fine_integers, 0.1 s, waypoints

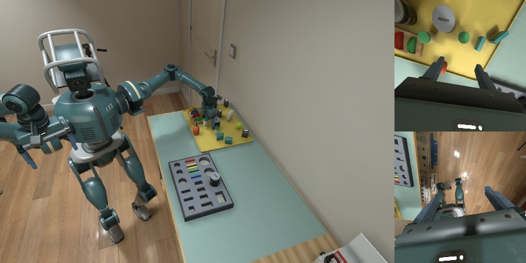R 355 -218 455, 0 0 -100, 0 -100 0, 110. L 285 574 133, 3 11 -99, 96 -29 0, 73. Base. Camera 1002 -220 984, -54 52 -66, 68 73 2
35464,-21792,45479,-31411,1,-3,11000,28495,57354,13256,-24650,-18227,-1469,7265,0,0,0

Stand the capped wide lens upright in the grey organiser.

35490,-21806,45466,-31413,0,-2,11000,24367,60955,12859,-24807,-18341,-1077,7265,-17,-3,-8
